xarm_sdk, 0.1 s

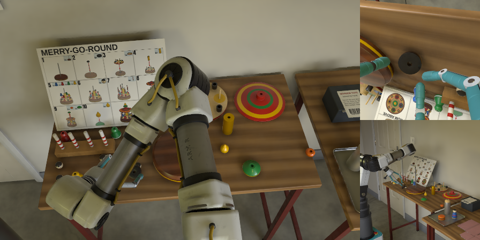R 466 -19 52, 56 -34 -75, 54 84 2, 42, tips 0 -60 200, 10 5 200, -9 6 200. Base. Camera -40 -152 979, 58 -7 -81, -18 -98 -4
arm.set_servo_cartesian([465.9, -19.1, 51.9, 178.5, 41.0, 146.4])
arm.set_gripper_position(204)
arm.move_thumb(0.0, -60.5, 199.5)
arm.move_index(9.6, 5.2, 199.5)
arm.move_middle(-9.1, 5.7, 199.9)
base.move(0.0, 0.0, 0.0)

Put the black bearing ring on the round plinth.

arm.set_servo_cartesian([467.4, -20.8, 48.5, 178.5, 40.9, 146.4])
arm.set_gripper_position(205)
arm.move_thumb(0.0, -59.8, 199.7)
arm.move_index(9.0, 5.5, 199.6)
arm.move_middle(-9.3, 5.9, 200.0)
